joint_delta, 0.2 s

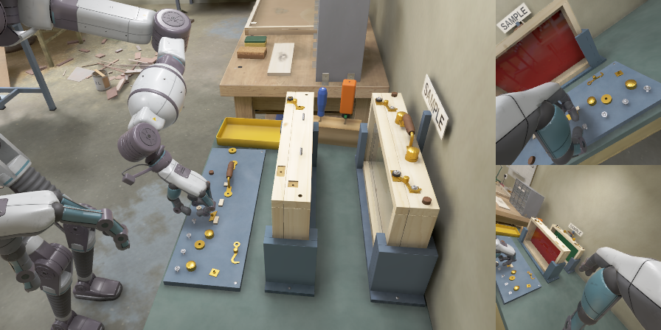R joints 74 99 -54 111 118 -34 -29, 620 -515 347, 25 15 -96, 84 46 29, 119, tips 21 -14 152, 30 130 154, 6 130 155. L joints 96 19 -105 105 30 -79 100, 643 -106 23, 0 0 -100, -100 0 0, 4, tips 25 -41 133, 27 -76 136, 9 -55 93. Torso joints 471. Base. Camera 952 -829 783, -16 77 -62, 99 15 -6

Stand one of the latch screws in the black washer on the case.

R500500500501499500501500t500500500 L492490500487493502501501t500501500i500500500m500500500 B500500500
